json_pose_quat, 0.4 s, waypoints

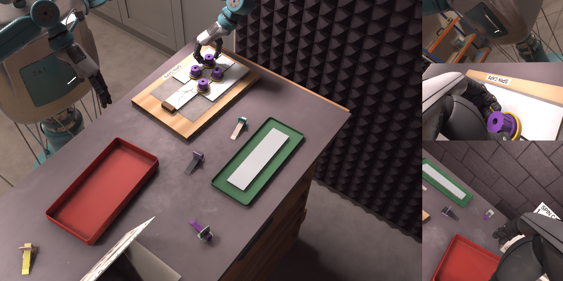R 509 -27 250, 0 0 -100, 100 0 0, 96, tips 15 -12 123, 21 106 124, 4 106 125. L 476 410 64, 0 -1 -100, 38 92 -1, 31, tips 15 -23 124, 24 -70 125, 6 -70 125. Base. Camera 1371 -375 1130, -47 40 -79, 69 73 -3
{"right": {"position": [0.509, -0.027, 0.250], "rotation": [0.000, 0.707, 0.707, 0.000], "gripper": 0.096, "thumb": [0.015, -0.012, 0.123], "index": [0.021, 0.106, 0.124], "middle": [0.004, 0.106, 0.125]}, "left": {"position": [0.476, 0.410, 0.064], "rotation": [0.002, 0.194, 0.981, -0.005], "gripper": 0.031, "thumb": [0.015, -0.023, 0.124], "index": [0.024, -0.070, 0.125], "middle": [0.006, -0.070, 0.125]}, "base": [0.000, 0.000, 0.000]}

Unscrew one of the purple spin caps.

{"left": {"position": [0.476, 0.409, 0.063], "rotation": [-0.001, 0.571, 0.821, -0.003]}}
